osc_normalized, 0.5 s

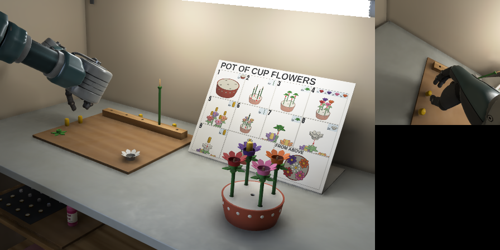R 595 -137 71, -1 0 -100, 82 -57 0, 28, tips 15 25 124, 24 68 125, 6 68 125, -10 40 66, -21 39 60. Base. Camera -699 -898 543, 90 26 -34, 29 -96 3

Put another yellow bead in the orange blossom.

[-0.012, 0.014, -0.127, 0.000, 0.000, 0.000, 0.42, 0.000, 0.000, 0.000, 0.000, 0.000, 0.000, 0.000, 0.000, 0.000, 0.000, 0.000, 0.000, 0.000, 0.000, 0.000, 0.000, 0.000, 0.000]
